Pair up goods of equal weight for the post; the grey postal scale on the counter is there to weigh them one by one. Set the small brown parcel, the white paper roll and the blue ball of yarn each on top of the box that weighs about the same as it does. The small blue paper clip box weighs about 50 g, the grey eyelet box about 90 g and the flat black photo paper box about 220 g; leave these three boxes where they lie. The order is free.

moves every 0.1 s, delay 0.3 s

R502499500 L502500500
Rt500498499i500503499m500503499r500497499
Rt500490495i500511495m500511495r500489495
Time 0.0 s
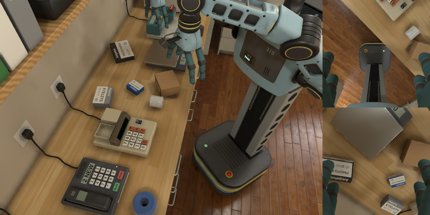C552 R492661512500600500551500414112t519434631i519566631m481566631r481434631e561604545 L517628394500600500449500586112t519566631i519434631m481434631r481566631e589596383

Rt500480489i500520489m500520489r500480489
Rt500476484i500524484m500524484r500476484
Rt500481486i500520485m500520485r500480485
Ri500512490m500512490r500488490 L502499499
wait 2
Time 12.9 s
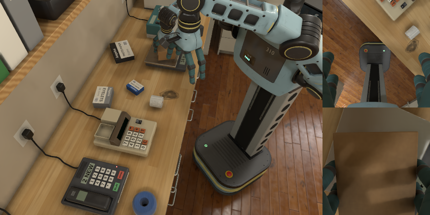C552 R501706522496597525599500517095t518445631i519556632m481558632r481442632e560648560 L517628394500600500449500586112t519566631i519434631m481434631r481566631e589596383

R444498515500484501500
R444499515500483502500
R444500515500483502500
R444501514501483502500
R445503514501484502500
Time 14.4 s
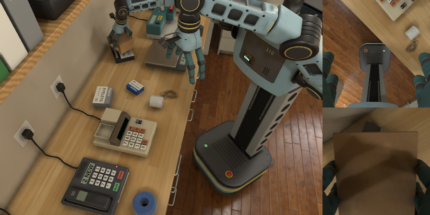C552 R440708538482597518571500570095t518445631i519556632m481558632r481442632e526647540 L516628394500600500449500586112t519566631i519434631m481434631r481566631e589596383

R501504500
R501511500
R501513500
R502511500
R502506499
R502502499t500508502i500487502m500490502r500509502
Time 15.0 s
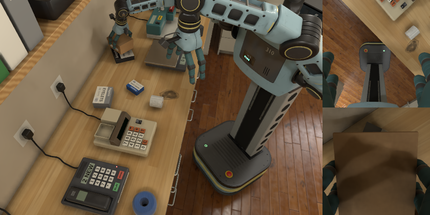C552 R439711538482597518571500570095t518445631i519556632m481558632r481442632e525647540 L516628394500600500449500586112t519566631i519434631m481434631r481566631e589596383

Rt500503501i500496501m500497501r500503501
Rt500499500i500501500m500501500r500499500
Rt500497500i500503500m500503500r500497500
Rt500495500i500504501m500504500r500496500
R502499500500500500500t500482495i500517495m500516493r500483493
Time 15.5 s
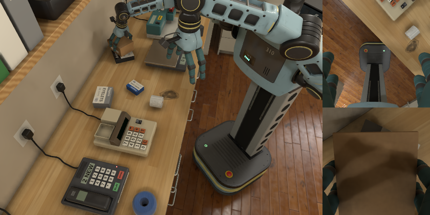C552 R440713538482597518571500570098t518443631i519557632m481560632r481441632e525648540 L517628394500600500449500586112t519566631i519434631m481434631r481566631e589596383

Rt500481493i500518493m500518491r500482491
Rt500489495i500512494m500513493r500486492
Rt500498498i500504497m500502498r500498498
Rm500497501
Rm500497502
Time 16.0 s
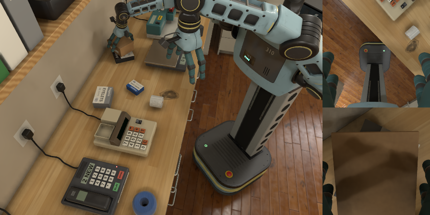C552 R440713539482597518571500570112t518424626i519575627m481577625r481423625e525648540 L516628394500600500449500586112t519566631i519434631m481434631r481566631e589596383

Rr500502501
Rr500501501
R501499499
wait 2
R503486498
R505473495t500505503i500495503m500493504r500506504
R512466483500498500500t500511505i500489505m500487505r500513505
R520470470500495500500i500489505m500487504r500513504
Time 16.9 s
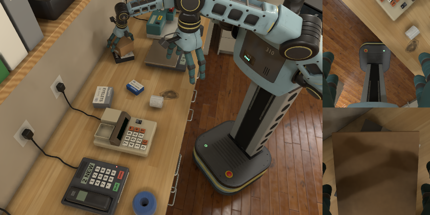C552 R440713538482597518571500570112t518425626i519575626m481575626r481425626e525648540 L516628394500600500449500586112t519566631i519434631m481434631r481566631e589596383

R526478456500493500500t500509503i500490503m500489502r500512502
R530487449500492500500t500515501i500487501m500486501r500514501
R532493445500492499500i500487500m500488500r500513500
R533498444500491499500t500511500i500488500m500488500r500512500
R533500444499491499500t500505500i500489500m500491500r500505500
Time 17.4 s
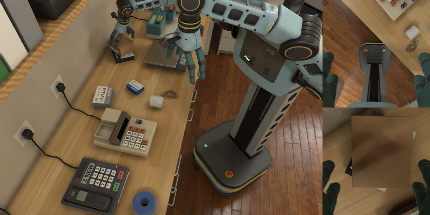C552 R446701527480596518567500574109t518438631i519563631m481560631r481440631e530646544 L517628394500600500449500586112t519566631i519434631m481434631r481566631e589596383

R532501444499491499500t500505500i500495500m500495500r500505500
R532502444499491499500t500505500i500495500m500496500r500504500e491496492 Le498501501
R532503443500491499500t500501500r500503500
R532503443499491499500t500505500i500490500m500491500r500509500
R533503444499491499500t500503500i500496500m500496500r500504500
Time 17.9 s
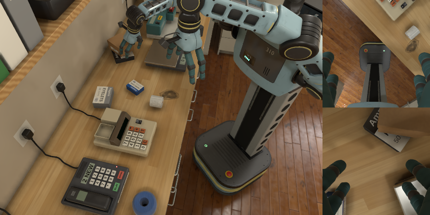C552 R460700502478596515556500583079t518452631i519547631m481546631r481453631e529646544 L517628394500600500449500586112t519566631i519434631m481434631r481566631e589596383

R533504444499491499500t500508500i500490500m500490500r500510500
R533503444500491500500t500499500i500503500m500504500r500497500
R532503443500491500500
R532503444499491499500
R532504444499491499500
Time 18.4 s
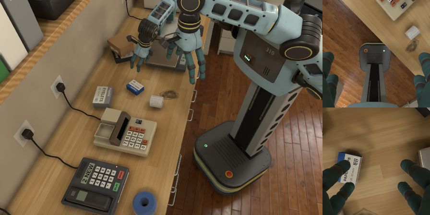C552 R474702477476596512544500590064t518459631i519539631m481538631r481461631e522645536 L517628394500600500449500586112t519566631i519434631m481434631r481566631e589596383

R531503446499491499500e480496463
R529503450500492500500
R526502456500493500500
R522502463499494500500
R518501471499495500500
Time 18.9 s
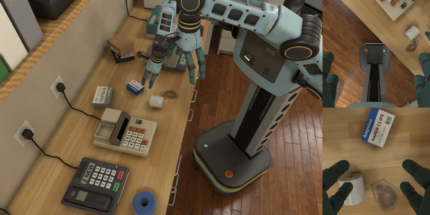C552 R487704451475597508531500595072t518456631i519544631m481544631r481456631e512644520 L516628394500600500449500586112t519566631i519434631m481434631r481566631e589596383

R511500482
hold
hold
hold
R500510500
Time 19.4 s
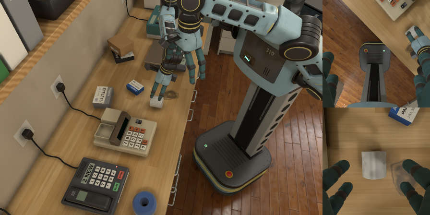C552 R495705438474596506524500597072t518456631i519544631m481544631r481456631e509644510 L517628394500600500449500586112t519566631i519434631m481434631r481566631e589596383

R499520500
R497530501
R496534501t500505500i500495500m500495500r500505500
R497533501
R498529501
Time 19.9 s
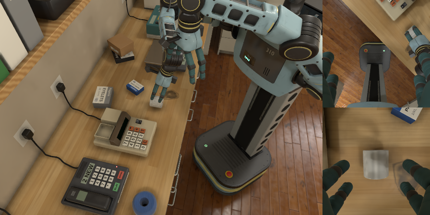C552 R494709437475597506524500597072t518456631i519544631m481544631r481456631e509646510 L517628394500600500449500586112t519566631i519434631m481434631r481566631e589596383

R499522501t500503500i500496500m500496500r500504500
R499517500t500507499i500490499m500490499r500510499
R500509500t500501500i500499500m500499500r500501500
R501504500t500498500i500502500r500498500
Rm500504500
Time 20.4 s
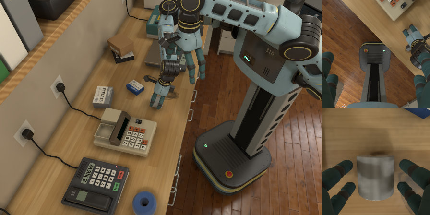C552 R493723438475597506524500597061t518461631i519539631m481539631r481461631e509651508 L516628394500600500449500586112t519566631i519434631m481434631r481566631e589596383

Rt500505500i500495500m500495500r500505500
Rt500505500i500495500m500495500r500505500
Rt500505500i500495500m500495500r500505500
Rt500501500i500501500m500495500r500505500
Ri500501500m500495500r500505500
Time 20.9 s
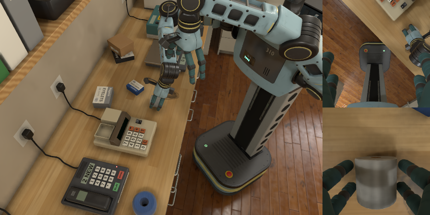C552 R493725438475597506524500597056t518464631i519536631m481536631r481464631e509652508 L517628394500600500449500586112t519566631i519434631m481434631r481566631e589596383

Rm500500499r500501500
Rt500505499i500493499m500494499r500506499
Rt500509499i500486498m500487498r500512498
R501497500t500512498i500481496m500481496r500517496
R501490500i500482497
R501482499
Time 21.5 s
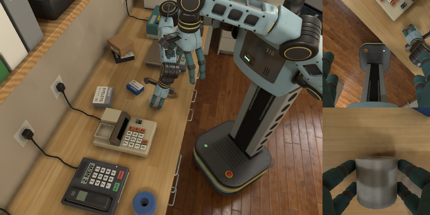C552 R493725438475597506524500597051t518467631i519534631m481533631r481469631e509652508 L516628394500600500449500586112t519566631i519434631m481434631r481566631e589596383

R501477499e500489502
R501477500e500488501 Le499500499
R502483500
hold
hold
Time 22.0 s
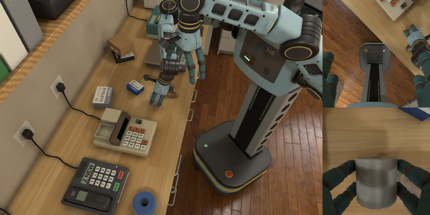C552 R492717438475597506524500597050t518467631i519533631m481532631r481469631e509648509 L516628394500600500449500586112t519566631i519434631m481434631r481566631e589595383

hold
hold
R502494509
R503489521
R505488537
R507490550
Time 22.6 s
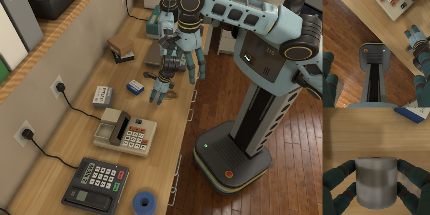C552 R493716438475597506524500597050t518467631i519533631m481532631r481469631e509647510 L516628394500600500449500586112t519566631i519434631m481434631r481566631e589596383

R508492558
R508493561
R508494562
R508495562
R508495563
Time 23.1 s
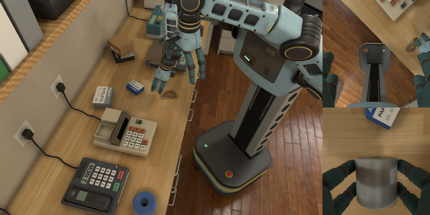C552 R495711458474596505524501597050t518467631i519533631m481532631r481469631e519646532 L516628394500600500449500586112t519566631i519434631m481434631r481566631e589596383

R509495563
R509495563
R508496563e568505531
R508497563e567506522
R508498562e565504515
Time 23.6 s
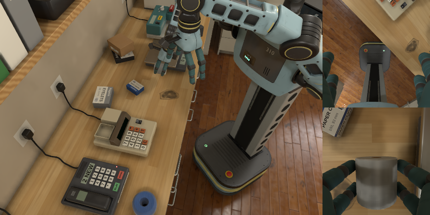C552 R498709486474597505524501597050t518467631i519533631m481532631r481469631e545647554 L517628394500600500449500586112t519566631i519434631m481434631r481566631e589596383

R508499559e560502509
R507501555e551499504
R506504547e541499501
R505507539e530498499
R504511525e515500498
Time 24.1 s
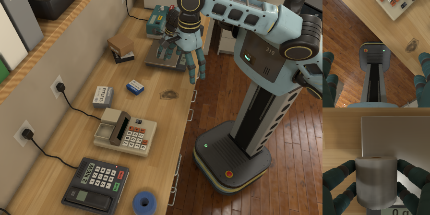C552 R501709514475597505524501597050t518467631i519533631m481532631r481469631e574649562 L517628394500600500449500586112t519566631i519434631m481434631r481566631e589596383

R503513513
R502510503
Rt500508499i500487498m500487498r500512498
Rt500503500i500496500m500496500r500504500
Rt500499500i500501500m500501500r500499500
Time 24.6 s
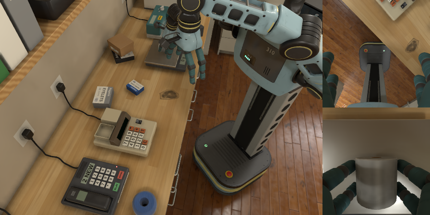C552 R502713527475597506524500597050t518467631i519533631m481532631r481469631e582648561 L517628394500600500449500586112t519566631i519434631m481434631r481566631e589596383

R502499500t500497500i500503500m500503500r500497500
Rt500495500i500505500m500505500r500495500
Rt500483500i500517500m500518500r500481500
Rt500484500m500518500
Ri500512500m500513500
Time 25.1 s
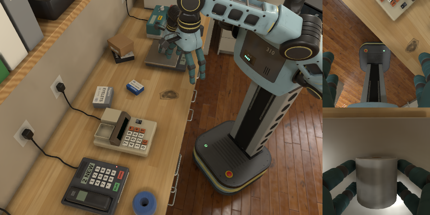C552 R503714527475597506524500597055t518465631i519536631m481534631r481467631e582648561 L517628394500600500449500586112t519566631i519434631m481434631r481566631e589596383

hold
Rt500499500
hold
hold
R502499503t500505500i500496500m500496500r500504500
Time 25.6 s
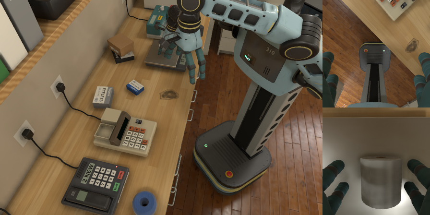C552 R503714527475597506524500597087t518448631i519551631m481551632r481449631e582648561 L517628394500600500449500586112t519566631i519434631m481434631r481566631e589596383

R503499506
R503499506t500505500r500504500
Rt500505500i500496500m500496500r500504500
Rt500505500i500496500m500496500r500504500
Rt500505500i500496500r500505500
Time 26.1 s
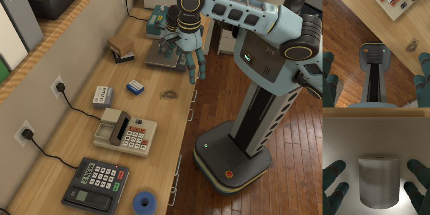C552 R503714528475597506524500597081t518452631i519549631m481548632r481451631e584648561 L517628394500600500449500586112t519566631i519434631m481434631r481566631e589596383

Rt500505500i500496500m500496500r500505500
Rt500505500i500496500m500496500r500505500
Rt500505500i500496500m500496500r500505500
Rt500505500i500496500m500496500r500505500
Rt500505500i500496500m500496500r500505500
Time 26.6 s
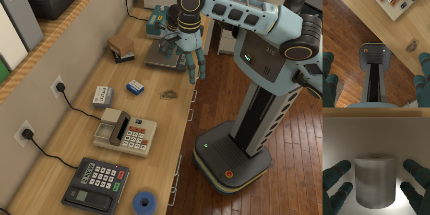C552 R503714529475597506524500597068t518459631i519544631m481544631r481457631e584648561 L517628394500600500449500586112t519566631i519434631m481434631r481566631e589596383

Rt500505500i500496500m500496500r500505500
Rt500499500i500496500m500496500r500505500
Rt500498500i500495500m500495500r500505500
Ri500495500r500505500
Ri500495500m500495500r500505500
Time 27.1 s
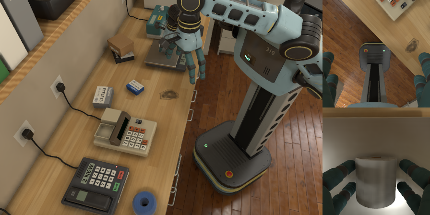C552 R503714529475597506524500597056t518467631i519539631m481538631r481464631e584648561 L517628394500600500449500586112t519566631i519434631m481434631r481566631e589596383

Ri500500499m500495500r500500499
Rt500503500i500496499m500496499r500504499
Rt500507499i500490498m500491498r500511498
Rt500511499i500484498m500485497r500517497
Rt500510498i500483497m500483496r500519496
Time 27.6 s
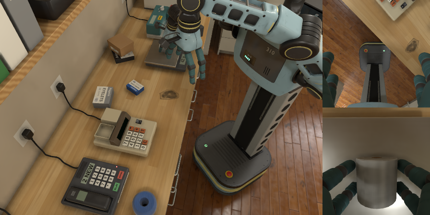C552 R503714529475597506524500597055t518464631i519535631m481534632r481466631e584648561 L517628394500600500449500586112t519566631i519434631m481434631r481566631e589596383

R501498499
R496490494500499500500
R490482487500498500500
R478481475500496500500e464504501
R468485464500495500500
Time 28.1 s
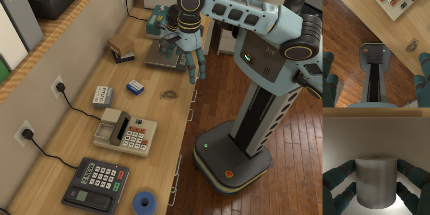C552 R503714529475597506524500597049t518468631i519533631m481533631r481468631e583648561 L517628394500600500449500586112t519566631i519434631m481434631r481566631e589596383

R460490456500493500500
R458493453500493500500
R458496452500493500500
R458497452500493501500
R458497452500492501500
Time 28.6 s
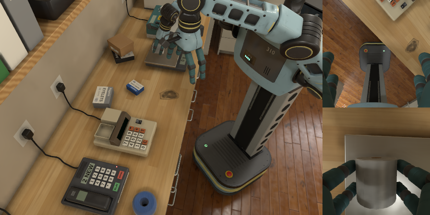C552 R490707515475597504517500599049t518468631i519533631m481533631r481468631e560648560 L516628394500600500449500586112t519566631i519434631m481434631r481566631e589596383

R458498452499492501500
R457499452499492501500
R457499452499493501500
R457499452500493502500
R457499453500493502500e460496453 Le498503501
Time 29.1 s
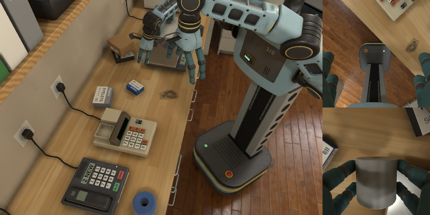C552 R470707494475597502505500600049t518468631i519533631m481533631r481468631e533646547 L516628394500600500449500586112t519566631i519434631m481434631r481566631e589596383

R458500453500492502500
R457500453500492501500
R458501454500492501500
R458502455499493501500
R462504459499494502500
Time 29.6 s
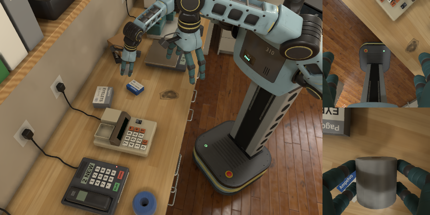C552 R450707472475597499494500600049t518468631i519533631m481533631r481468631e515645525 L516628394500600500449500586112t519566631i519434631m481434631r481566631e589596383

R466504463500494502500
R472502470500495502500
R478499476500496502500
R487499486
hold
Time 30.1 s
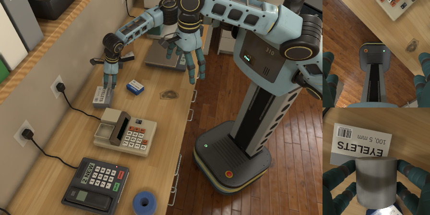C552 R432709453476597496483500599049t518468631i519533631m481533631r481468631e507648498 L516628394500600500449500586112t519566631i519434631m481434631r481566631e589596383

hold
hold
hold
hold
hold
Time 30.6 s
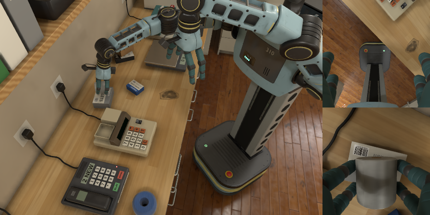C552 R427709448475597495481500598049t518468631i519533631m481533631r481468631e507649490 L516628394500600500449500586112t519566631i519434631m481434631r481566631e589596383

R502505500
R502511500
R503514500
R503511500
R503506500
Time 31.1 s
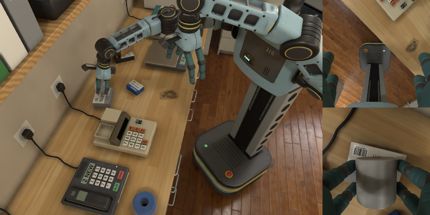C552 R427710448475597495481500598049t518468631i519533631m481533631r481468631e507649490 L516628394500600500449500586112t519566631i519434631m481434631r481566631e589596383

R502502500t500506499i500488498m500488498r500514497
Rt500502500i500496500m500496500r500505500
Rt500499500i500501500m500501500r500499500
Rt500497500i500503500m500503500r500497500
Rt500495500i500505500m500505500r500495500
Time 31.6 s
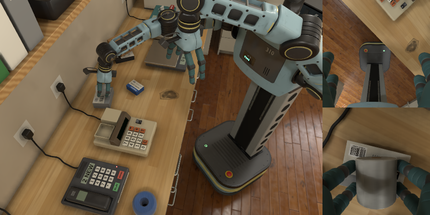C552 R427714448475597495481500598049t518467631i519533631m481533631r481468631e507651489 L516628394500600500449500586112t519566631i519434631m481434631r481566631e589596383

Rt500483500i500517500m500517500r500483500
Rt500484500r500483500
Rr500487500
hold
hold
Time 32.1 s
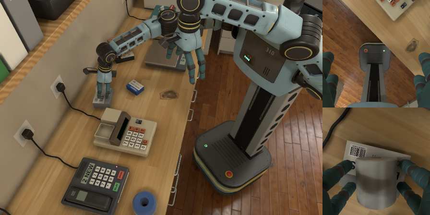C552 R427715448475597495481500598077t518453631i519546631m481546632r481454632e507651489 L516628394500600500449500586112t519566631i519434631m481434631r481566631e589596383

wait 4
R503498500
hold
hold
hold
R504485501 L499510490499501502500t500489500i500510500m500511500r500489500e501501489
